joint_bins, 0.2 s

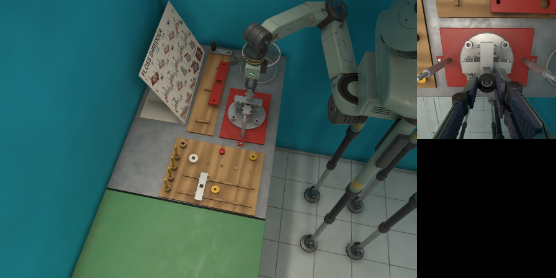R joints 78 107 -65 124 -61 99 52, 568 -63 979, 0 0 -100, 0 -100 0, 25. Torso joints 608. Base. Camera 534 832 2009, 11 -52 -84, -98 -21 0

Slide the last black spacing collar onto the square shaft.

128 125 123 132 124 125 129 33 128 128 128 128
